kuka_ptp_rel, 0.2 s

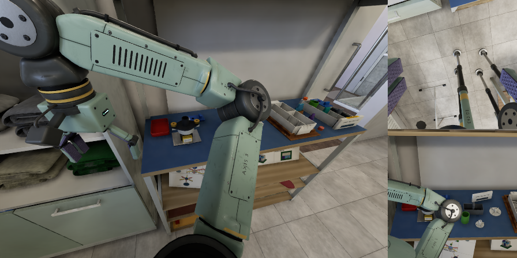R joints 24 114 -48 116 133 -112 110, 441 207 205, 0 0 -100, 0 -100 0, 120. Torso joints 570. Camera 242 2 451, 78 2 -63, 3 -100 0

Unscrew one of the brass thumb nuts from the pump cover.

GRIP(80.0)
